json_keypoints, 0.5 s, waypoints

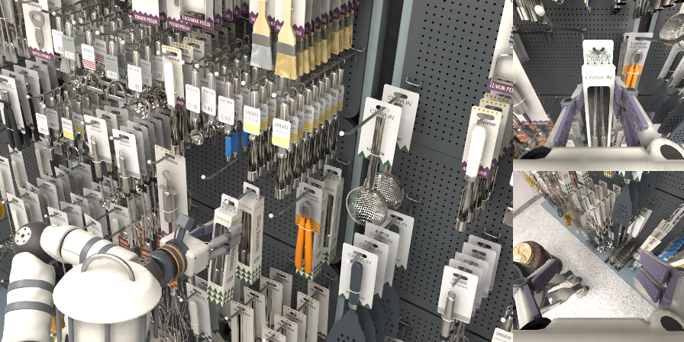R 330 -243 1130, 37 58 -73, 75 -65 -14, 120. L 483 173 1165, 99 8 -14, 8 -100 1, 42. Camera -358 -612 2050, 64 54 -54, 66 -75 3
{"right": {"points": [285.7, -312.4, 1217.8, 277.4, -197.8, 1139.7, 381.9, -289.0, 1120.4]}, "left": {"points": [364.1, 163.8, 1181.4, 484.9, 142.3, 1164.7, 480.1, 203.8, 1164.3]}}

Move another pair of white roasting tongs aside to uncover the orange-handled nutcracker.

{"left": {"points": [388.7, 165.6, 1163.2, 510.4, 145.8, 1156.4, 505.8, 204.3, 1156.1]}}
